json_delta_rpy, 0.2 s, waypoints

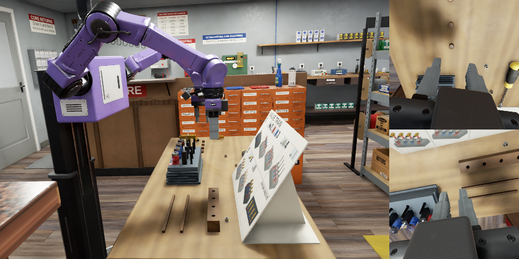R 578 -244 229, 0 0 -100, 8 -100 0, 18. L 478 217 178, 0 0 -100, 99 -11 0, 42. Base. Camera 663 -1134 474, -16 96 -25, 99 15 -5

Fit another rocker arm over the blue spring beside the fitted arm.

{"right": {"position": {"x": 0.1, "y": 0.1, "z": 0.1}, "rotation": {"roll": -0.1, "pitch": 0.0, "yaw": 0.0}}, "left": {"position": {"x": 16.4, "y": 63.7, "z": -19.7}, "rotation": {"roll": 0.0, "pitch": 0.0, "yaw": 28.8}}}
